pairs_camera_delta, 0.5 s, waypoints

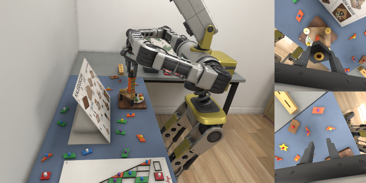R -53 -193 1390, -9 86 49, 97 19 -16, 34. L -33 -110 1148, -10 87 49, -60 -44 67, 48. Base. Camera 675, 9 -87 -49

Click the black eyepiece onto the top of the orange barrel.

R: position x=+0 y=+0 z=+0 rotation rx=+0.0 ry=+0.1 rz=+0.0 | L: position x=+3 y=+2 z=+4 rotation rx=+0.4 ry=+0.3 rz=-0.2 grip=-10 | base forward=+0 left=+0 turn_left=+0.0
